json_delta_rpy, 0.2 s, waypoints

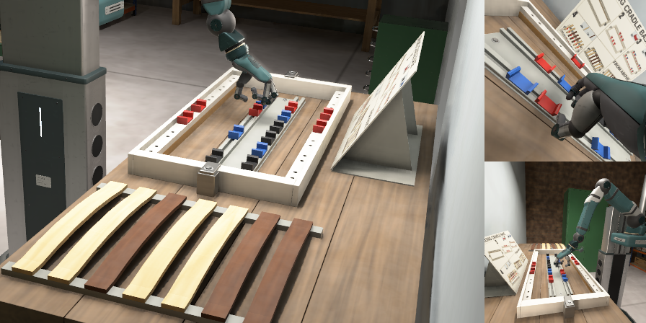R 53 -523 44, -3 4 -100, 1 -100 -4, 22, tips 16 20 106, 17 72 107, 6 43 74. Base. Camera -1655 -959 649, 88 24 -40, 29 -95 7

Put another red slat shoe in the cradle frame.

{"arm": {"position": {"x": -0.7, "y": -0.5, "z": -12.1}, "rotation": {"roll": 0.7, "pitch": 0.0, "yaw": 0.0}, "grip": 0.22, "thumb": {"thumb_x": 0.0, "thumb_y": 1.0, "thumb_z": 0.0}, "index": {"index_x": 0.0, "index_y": -2.0, "index_z": 0.0}, "middle": {"middle_x": 0.0, "middle_y": 0.0, "middle_z": -1.0}}, "base": {"forward": -0.2, "left": 0.0, "turn_left": 0.0}}
